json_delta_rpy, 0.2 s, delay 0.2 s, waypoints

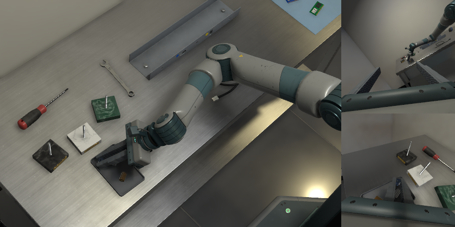R 545 -656 25, 55 -45 -70, -63 -78 0, 15. L 604 48 296, 0 -100 -8, -92 3 -39, 128. Camera 1059 -104 1551, -44 -30 -85, -71 70 12

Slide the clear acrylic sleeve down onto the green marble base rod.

{"right": {"position": {"x": -1.2, "y": 1.6, "z": 6.0}, "rotation": {"roll": 0.2, "pitch": 0.2, "yaw": 0.0}, "grip": 0.23}, "left": {"position": {"x": 0.2, "y": 0.0, "z": -0.2}, "rotation": {"roll": -0.1, "pitch": -0.1, "yaw": 0.0}}}
